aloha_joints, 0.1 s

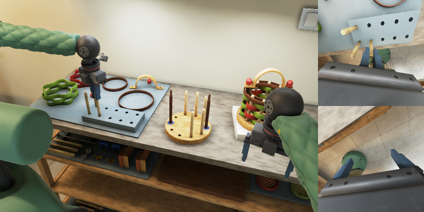R joints 116 83 -87 123 -71 112 -136, 525 -486 138, 0 0 -100, 0 -100 0, 110. L joints 143 50 -119 127 123 -83 58, 548 195 140, 0 0 -100, -13 -99 0, 11. Torso joints 353. Camera -93 -517 718, 70 44 -57, 53 -85 -1
[2.491, 0.881, -2.080, 2.212, 2.151, -1.457, 1.019, 0.10, 2.029, 1.446, -1.521, 2.140, -1.237, 1.956, -2.381, 1.00, 0.353]

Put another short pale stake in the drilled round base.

[2.529, 0.870, -2.061, 2.172, 2.202, -1.502, 0.997, 0.00, 2.028, 1.448, -1.522, 2.141, -1.239, 1.955, -2.382, 1.00, 0.355]
